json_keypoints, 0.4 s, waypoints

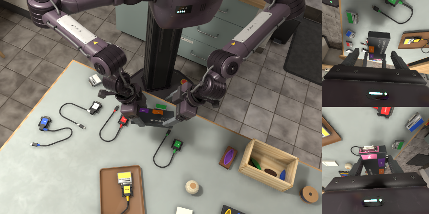R 461 -265 969, 15 38 -91, -94 35 -1, 66. L 488 -182 1009, -18 -50 -85, 94 -35 0, 88. Camera 926 -417 1895, -45 21 -87, 26 96 10
{"right": {"points": [443.2, -311.1, 1078.4, 501.6, -280.1, 969.4, 420.8, -250.4, 968.6]}, "left": {"points": [509.4, -122.8, 1111.2, 538.2, -201.0, 1009.5, 437.0, -163.7, 1009.3]}}

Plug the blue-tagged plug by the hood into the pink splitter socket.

{"right": {"points": [443.6, -310.7, 1079.2, 497.3, -277.0, 970.5, 425.7, -251.0, 969.9]}, "left": {"points": [503.6, -144.8, 1067.4, 532.4, -223.4, 965.8, 430.9, -186.9, 966.1]}}
